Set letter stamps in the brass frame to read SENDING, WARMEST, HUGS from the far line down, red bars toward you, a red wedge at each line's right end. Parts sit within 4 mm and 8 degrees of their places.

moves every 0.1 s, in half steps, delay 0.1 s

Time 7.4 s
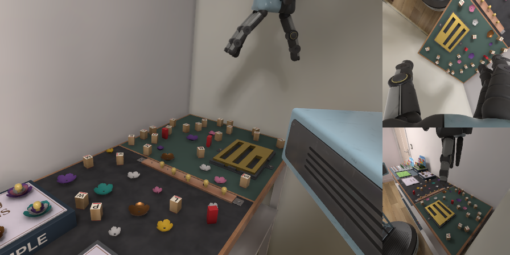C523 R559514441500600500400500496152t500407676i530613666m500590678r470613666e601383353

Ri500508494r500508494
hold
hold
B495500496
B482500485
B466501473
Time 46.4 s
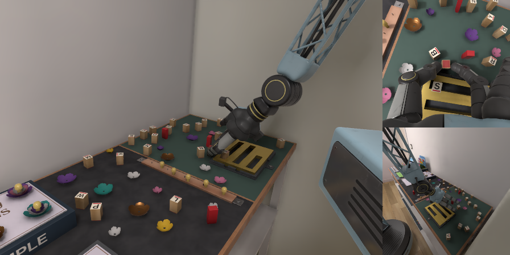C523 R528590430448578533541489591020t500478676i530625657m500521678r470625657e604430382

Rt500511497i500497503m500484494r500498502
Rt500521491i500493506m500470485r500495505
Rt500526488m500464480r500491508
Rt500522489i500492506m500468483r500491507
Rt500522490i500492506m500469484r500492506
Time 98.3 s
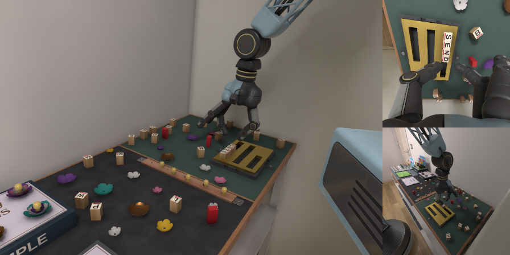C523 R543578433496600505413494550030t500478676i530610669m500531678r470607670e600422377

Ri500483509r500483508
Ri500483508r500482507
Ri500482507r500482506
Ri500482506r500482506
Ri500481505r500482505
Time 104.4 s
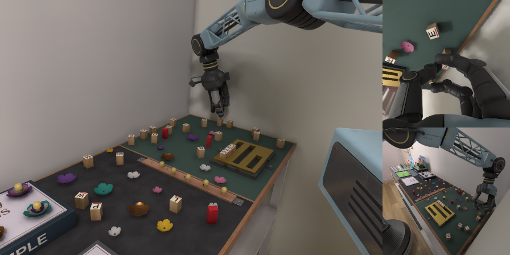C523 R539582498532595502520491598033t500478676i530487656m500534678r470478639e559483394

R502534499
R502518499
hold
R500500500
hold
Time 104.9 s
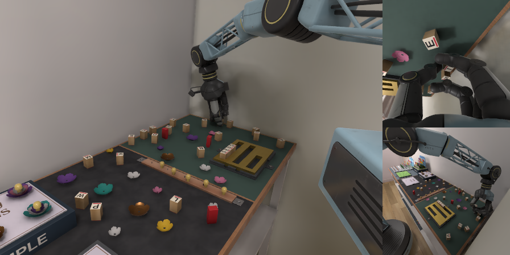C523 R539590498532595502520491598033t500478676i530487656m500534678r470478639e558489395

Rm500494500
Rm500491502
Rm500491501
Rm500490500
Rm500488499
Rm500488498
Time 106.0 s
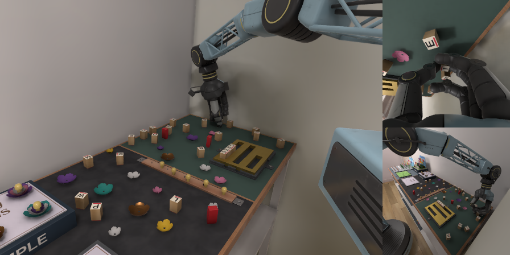C523 R539590498532595502519491598016t500475677i530487656m500514679r470478639e558489395

Rm500491497
hold
R500500500
R500486500
R499468498
R493454490500488500500e512438498
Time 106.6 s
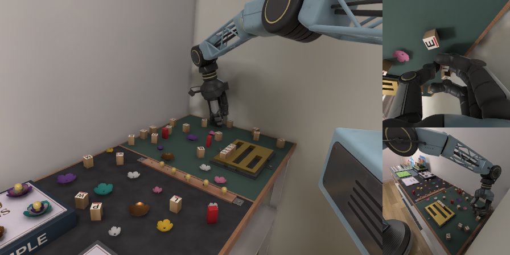C523 R539589498532595502519491598016t500475677i530487656m500514679r470478639e558488395

R482450478498472501500e519408493
R475454470498458501500
R475470461500446500500
R475484457500438500500
R474488450497430499500
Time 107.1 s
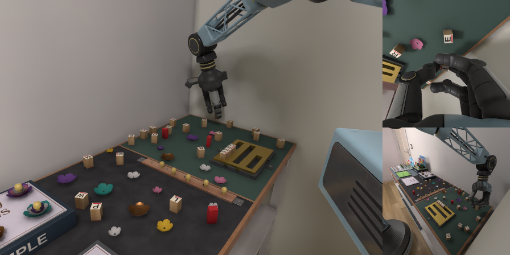C523 R534578492530595511490491599016t500474677i530487656m500514679r470478639e562464391

R472488445497420499500
R470490441497414499500e542418476
R471492440497412499500
R472496442497412499500
R471496443497414499500
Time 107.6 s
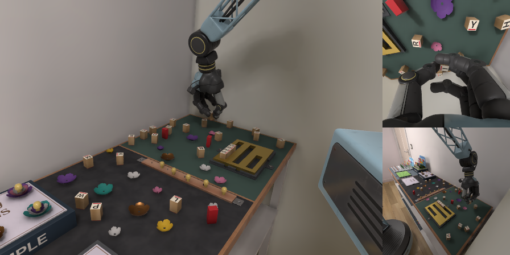C523 R526576478516595528425493566016t500474677i530487656m500514679r470478639e569441384

R471496443497414499500
R472498445497414499500
R472498447497414499500e577492510
R471498448499414498500e584506515
R474498450500418500500
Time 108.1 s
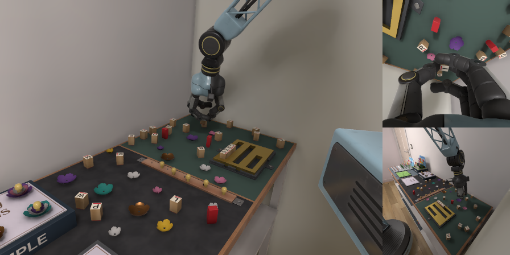C523 R517575463493595531401496491016t500474677i530487656m500514679r470478639e584432383

R475500452498422501500
R474504455498424501500
R474512455499424498500
R473522457499426498500
R479542468498444501500
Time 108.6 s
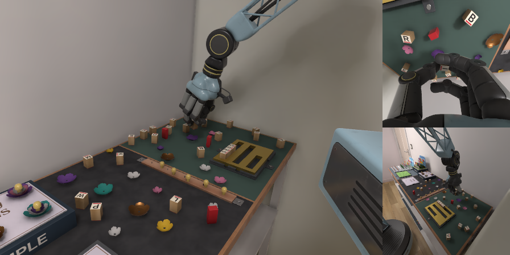C523 R509576449476595519433498426016t500474677i530487656m500514679r470478639e603440388

R489562483499468503500e522570529
R496562493500486500500e507554521
R498546496500496500500e495530512
R501524497
hold
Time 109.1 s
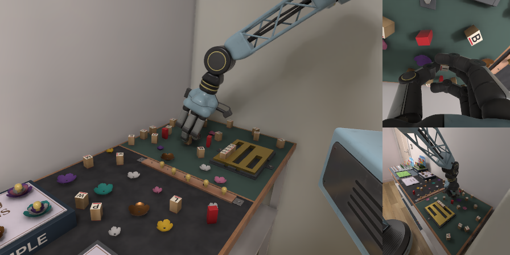C523 R505589444471595511457498410016t500474677i530487656m500514679r470478639e608455394

hold
hold
Rt500504499m500493498
Rt500501500m500497499
Rt500499500m500501500
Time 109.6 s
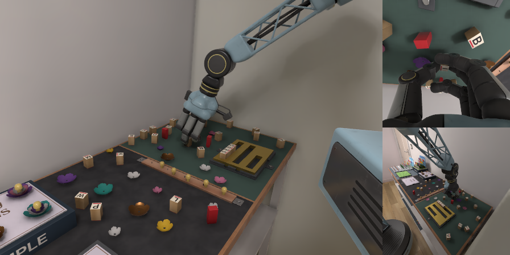C523 R506590444471595511457498410016t500474677i530487656m500514679r470478639e608455394

hold
Rt500499500m500501500
Rt500499500
Rt500498499i500531521m500504499r500523527
Rt500496499i500582527m500509499r500572545
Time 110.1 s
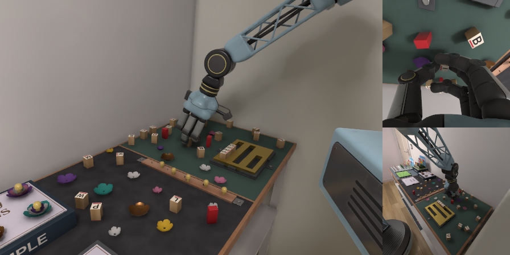C523 R506590444471595511457498410020t500473677i530487657m500516679r470478639e608455394

Rt500493499i500595519m500512499r500605535
R500500500t500495499i500594493r500606507
Rt500498499i500562483r500569489
Rt500501499i500541480m500502500r500540484
Rt500503500i500522486
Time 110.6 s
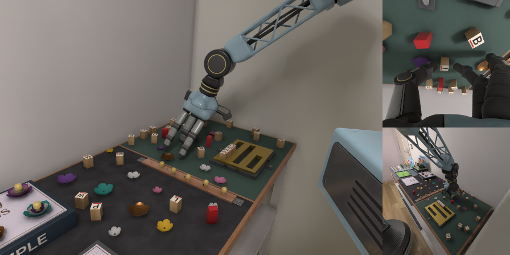C523 R506590444471595511457498410037t500467676i530603672m500527678r470599674e608455394

Ri500516489r500518488
Ri500509493r500515489
Ri500506496r500512490
hold
Rr500503497
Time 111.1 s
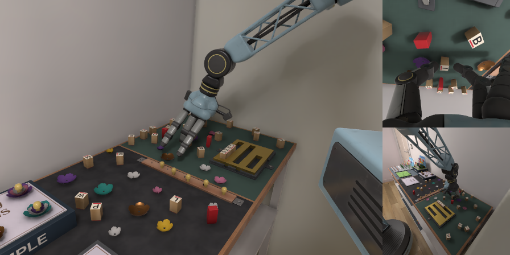C523 R506590444471595511457498410034t500470676i530624657m500528678r470622659e608455394

R500498500
R500490500i500501499
R500480500
R500468500
R500460500499500498500
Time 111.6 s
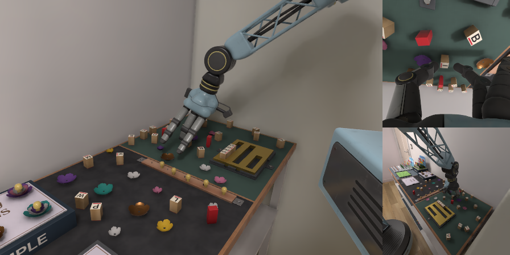C523 R506587444471595511457498410034t500470676i530624658m500528678r470625657e608454393

R501470502488506481500
R498484505476514463500
R493492508472518454500
R494494505471516452500
R498494501479510468500
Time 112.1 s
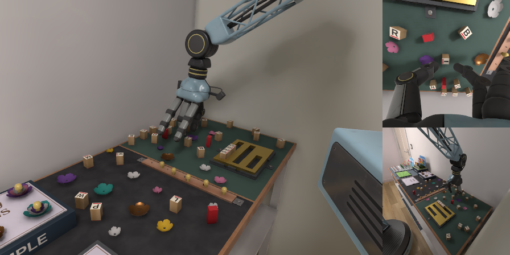C523 R506581445496600497448495415034t500470676i530623658m500528678r470625657e596453394

hold
hold
hold
R497504504488498490500t500502500m500499500
R497510504476494483500t500502499i500501499m500497499e451568514
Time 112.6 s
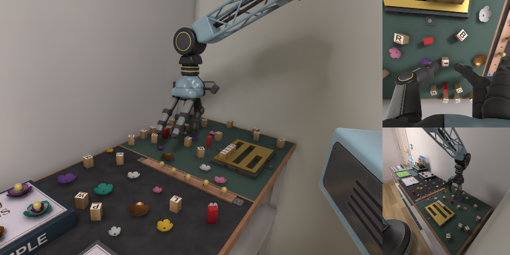C523 R506581445506599489445494417034t500470676i530623658m500528678r470625657e586457394

R496524505478494484500t500507498i500499501m500489497r500497503
R498536501488496490500t500502500i500501499m500498500r500500501
R499534498495498496500t500505499i500500499m500494499r500498502
R500530500t500499501i500502498m500504502r500501499
R500518500i500503497r500501499
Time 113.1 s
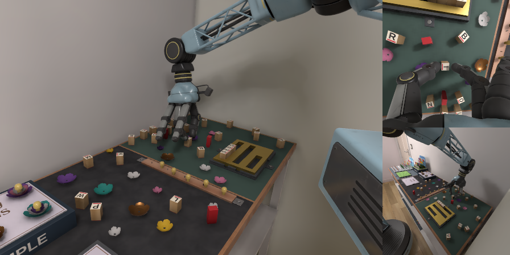C523 R506587446516596476447488416023t500475675i530621660m500521677r470623658e577471397

hold
hold
Rt500499500i500505496
Rt500502500i500503497m500498500
Rt500505500m500495500
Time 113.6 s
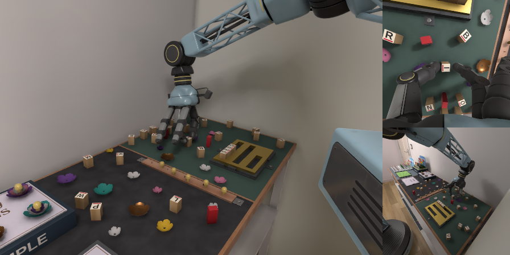C523 R505589446516596477447488416028t500474676i530622659m500525678r470624657e576473397

Ri500501499
Rt500505500m500495500
Rt500505500m500495500
Rt500507498i500498502m500489496r500498502
Rt500516493i500493506m500474488r500493506
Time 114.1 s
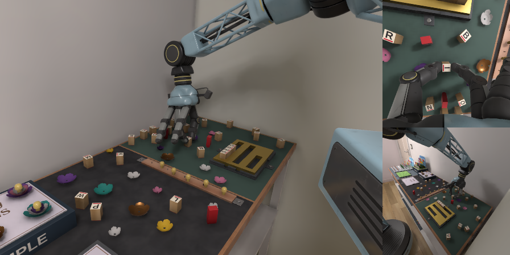C523 R505589446516596477447488416017t500479676i530625657m500519679r470624657e576473397

Rt500522490i500493506m500466482
Rt500519491i500493506m500471486r500492506
Rt500519492i500492506r500492506
Ri500492506r500492506
Rt500518492i500492506r500492505
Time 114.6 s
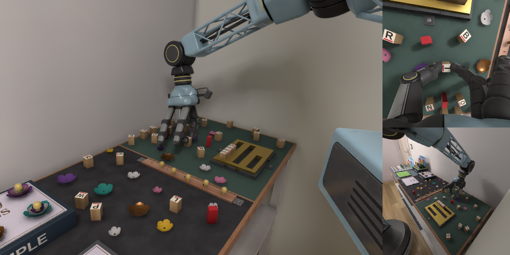C523 R505589446516596477447488416014t500481675i530615665m500517677r470614665e576473397

Ri500492505m500472487r500492505
R502496499i500493504r500492505
R502482499i500497502r500492505
R503466501500502500500i500495503r500492505
R514450497498516501500i500495503r500494503
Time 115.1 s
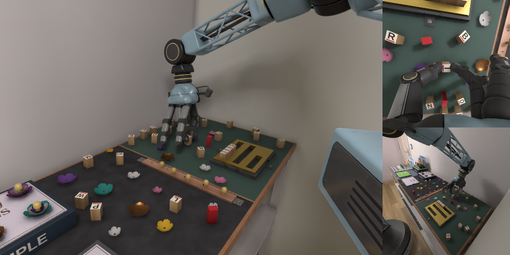C523 R506587446516596477447488416014t500481675i530606671m500517677r470602673e576472397

R529442492496534502500i500497501
R553446489496556505500i500499500
R567458486496572505500i500498501r500498501e605446493
R576472486494580505500i500496502r500497501
R577480483495582507500
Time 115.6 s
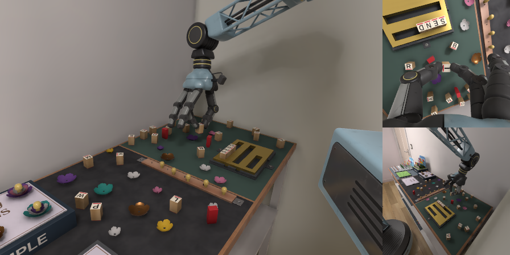C523 R517574443501596471416485448014t500481675i530601674m500517677r470597676e592459395

R578488485497584508500
R579494484497584508500i500498501
R580500485497584508500
R577504487500580509500
R570512487502574508500
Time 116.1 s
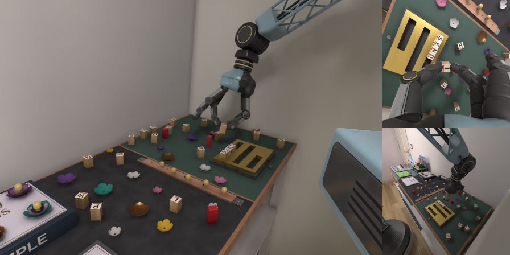C523 R537572439474594480405478521014t500481675i530597676m500517677r470595676e619442387

R559520488501562506500e551464467
R537528492501538502500e529490487
R514530497e510508502
R502520499500502500500e498510505
Re497504504
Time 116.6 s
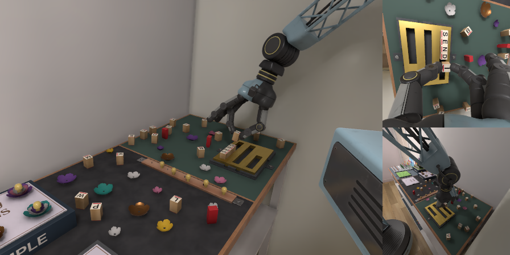C523 R547579437466594492420475555014t500481675i530597676m500517677r470595676e630435381

hold
R500500500
R498504501
R499518503
R501534502
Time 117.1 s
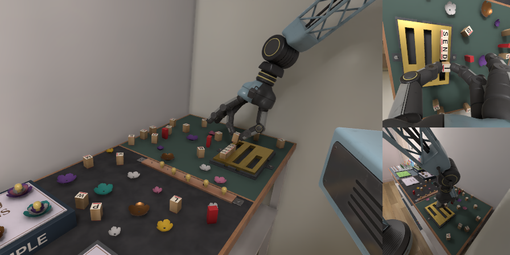C523 R547579437465594492420475555014t500481675i530597676m500517677r470595676e630436381

R500534500
R499520498501498502500
R504510498
R505506497499500498500
R498506501492502488500
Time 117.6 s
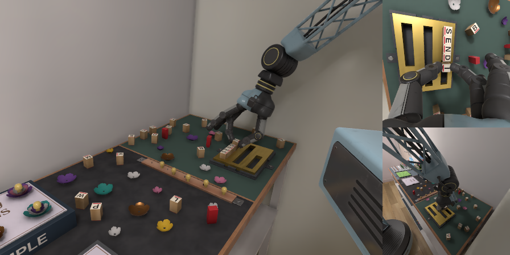C523 R547586437465593492420474554014t500481675i530597676m500517677r470595676e630441384

R491508505487500480500
R488510504487500480500
R493510499493500486500
R496506497497500495500
R496504497
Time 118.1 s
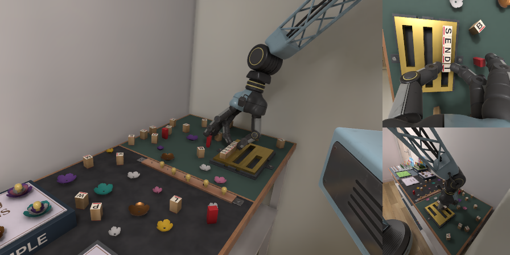C523 R546588437477596484418490556014t500481675i530597676m500518677r470595676e618441387

hold
hold
R499504498t500510496m500485494
Rt500501500m500499500
Rt500499500m500501500
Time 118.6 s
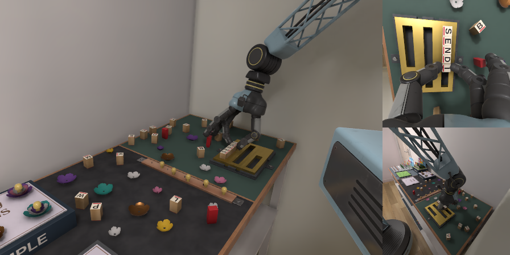C523 R545588437478596484418490556014t500481675i530597676m500518677r470595676e617441387

hold
Rt500498500m500499499
Rt500497500m500499499
Rt500495500m500501499
R499504498t500495501
R499494498t500495501
R499476498t500495502
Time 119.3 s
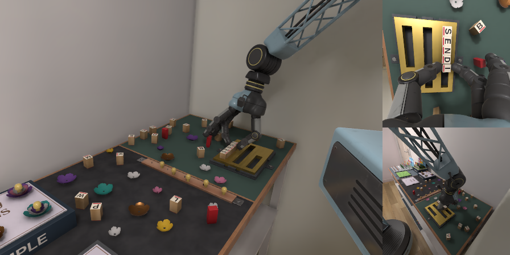C523 R545588437478596484418490556020t500479674i530597676m500521677r470595676e617441387

R491456505500512500500t500497501i500507497r500507497
R478444514501534497500t500499501i500516491m500501501r500517491
R462450522504556495500i500520487r500517491
R447468528503572494500i500516489m500501501r500516490
R442484528503578494500i500513490r500514490
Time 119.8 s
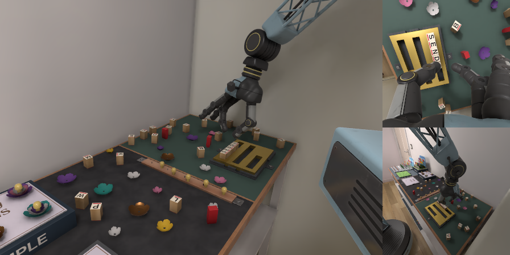C523 R539577441476597493438491578025t500475676i530613667m500523678r470610668e612431382

R444492527503574492500i500508493r500511491
R449494524503568492500i500505495r500508493
R452496525501566493500i500503497r500505496
R450496526501564493500i500503497
R451498523501564493500i500503497
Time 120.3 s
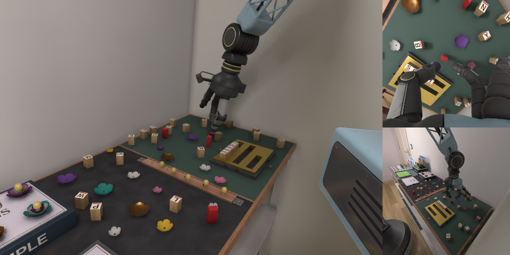C523 R526575448483598507499492600025t500475676i530620661m500523678r470624658e584424377

R449498524499566494500i500503497
R450500526499566494500i500503497
R447500528496570493500i500503497
R440500529496576493500i500503497e398540481
R438500532495582494500i500503497
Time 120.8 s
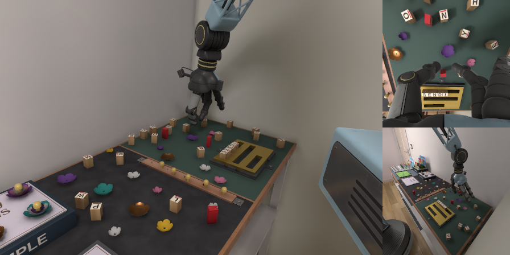C523 R512574456494599512559494581025t500475676i530617663m500523678r470625657e556427371

R437500535495584494500
R435500536493586495500
R432502535492586497500
R438508537493584499500i500506495
R445514533494578501500
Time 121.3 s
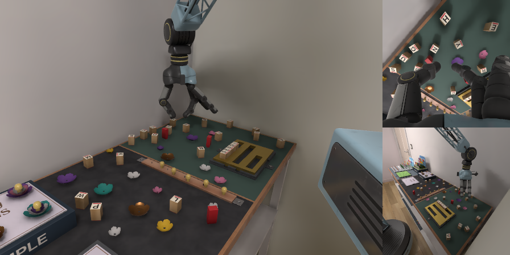C523 R495574465505600504599494514025t500475676i530615665m500523678r470625657e534445370

R457522525496560500500
R478530514498532501500i500505496
R494528505i500505496
R501514502501502502500i500505496
Ri500504496
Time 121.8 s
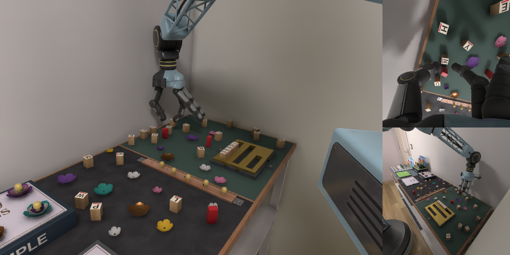C523 R487580469506600499597494478025t500475676i530621660m500523678r470625657e528464374

Ri500503497
hold
hold
R501518497t500499500m500502500
R499538498t500498500
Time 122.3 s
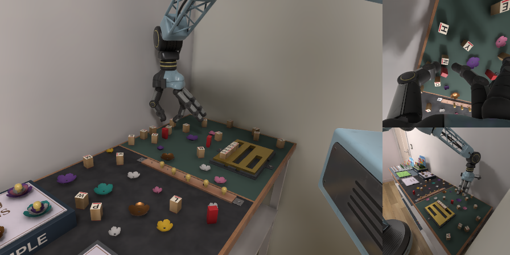C523 R487581469505600499597495478025t500475676i530624657m500523678r470625657e528464374

R499542498
R500530500
R502514499
hold
hold
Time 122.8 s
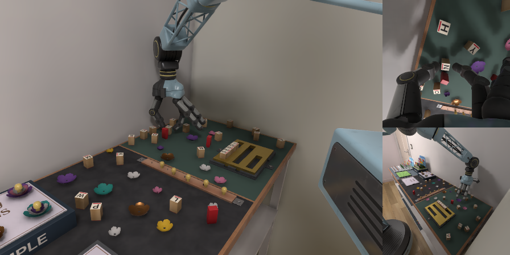C523 R487588469505600499597495478029t500473676i530624657m500525678r470625657e527469375

hold
Rt500504500m500496500
R500500500t500505500m500495500
Rt500505500m500495500
Rt500505500m500495500
Rt500505500m500495500
Rt500507498i500498502m500488496r500498501
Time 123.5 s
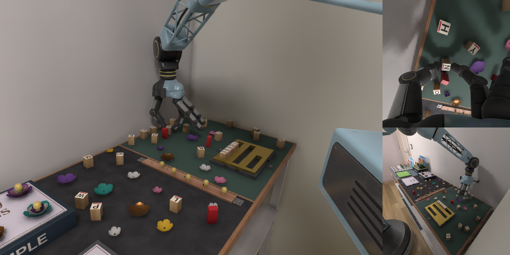C523 R487589469505600499597495478019t500478676i530624657m500520678r470625657e527469375

Rt500516493i500493506m500474488r500495504
Rt500521490m500467483r500493506
Rt500518491i500492506m500472486r500492506
Rt500518492i500492506m500473487r500492506
Rt500517493i500492506m500473488r500492506
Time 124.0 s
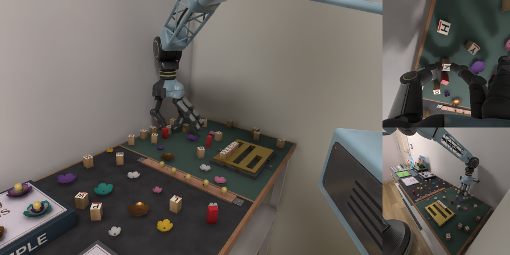C523 R487589469505600499597495478014t500480675i530618663m500517677r470618662e527469375

Ri500492505m500472487r500492505
Rt500518493i500492505r500492505
R500490500i500492505r500492505
R500472500i500492505r500492505
R508454503500488500500i500492505r500492505
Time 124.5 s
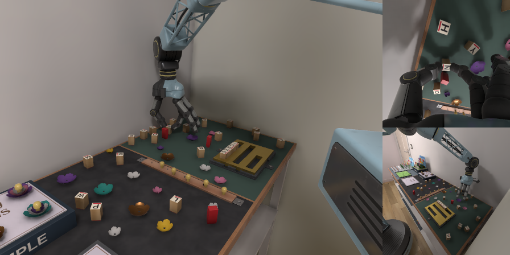C523 R487588469505600499597495478014t500480675i530606671m500517677r470606670e527469375

R521442505500466500500
R532450506500444500500t500517493i500497501m500473488r500496502
R535466502500428500500
R534484496500418500500
R531490495500414500500i500497501m500474488r500498500
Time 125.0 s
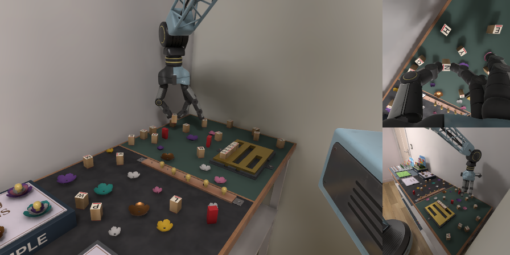C523 R492576470505600501599495516014t500480675i530598675m500517678r470598675e532457374

R529492496500412500500
R525492496500412500500t500516494r500498501
R525494496499412498500
R528494497499412498500
R529496496500412500500
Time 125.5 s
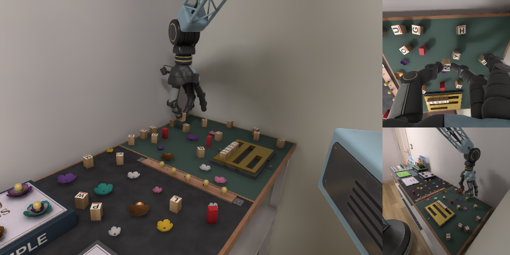C523 R500574469503600505556494583014t500480675i530595676m500517678r470595676e542447376

R531496495500412500500
R531498495500412500500
R530498498500412500500e568488523
R531498500498412501500e571492524
R533498499498412501500e566496522
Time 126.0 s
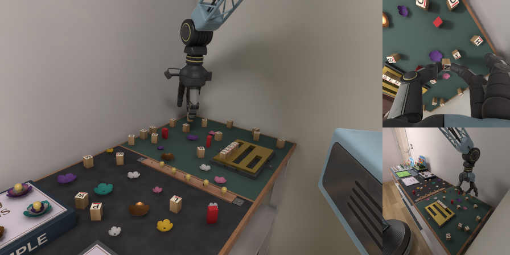C523 R507574468499600506476494597014t500480675i530595676m500517678r470595677e558441380

R530498498498414501500m500475489
R531500495500414500500
R532500497500412500500
R532500497498412501500t500515494
R533506499498412501500
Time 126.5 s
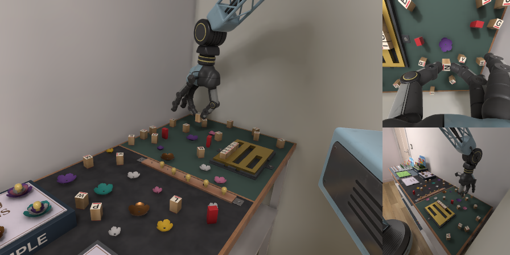C523 R516573467495600503413494548014t500481675i530595676m500518678r470595677e574441385

R531516500501412502500
R526532498500424500500
R518556500500450500500
R510564502500474500500
R504554498
